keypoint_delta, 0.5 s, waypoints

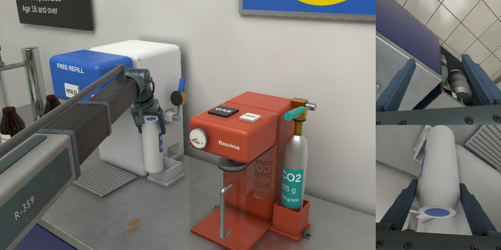R -133 495 1213, 8 86 50, -98 0 18, 67. L -706 527 1055, 0 100 0, -99 0 -11, 80. Camera 712, -1 37 93, 100 3 0

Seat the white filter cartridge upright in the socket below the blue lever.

R533500559494500499514500500 L500500500500500500500500500
